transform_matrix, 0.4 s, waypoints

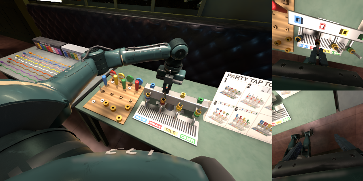R 309 -368 384, 0 0 -100, 0 -100 0, 110. L 500 117 207, 0 0 -100, 11 -99 -1, 9. Base. Head 32 45. Camera 99 43 587, 60 37 -71, 52 -85 0
right matrix: 1.000 0.000 0.000 0.309 0.000 -1.000 -0.001 -0.368 0.000 0.001 -1.000 0.384; gripper: 0.110
left matrix: 0.994 0.110 -0.004 0.500 0.110 -0.994 0.005 0.117 -0.004 -0.005 -1.000 0.207; gripper: 0.009
base: 0.000 0.000 0.000
head: 0.551 0.786

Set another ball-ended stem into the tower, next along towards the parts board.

right matrix: 1.000 0.001 0.000 0.309 0.001 -1.000 0.000 -0.368 0.000 0.000 -1.000 0.384
left matrix: 0.994 0.109 -0.002 0.500 0.109 -0.994 0.003 0.117 -0.002 -0.004 -1.000 0.201; gripper: 0.000
head: 0.550 0.786
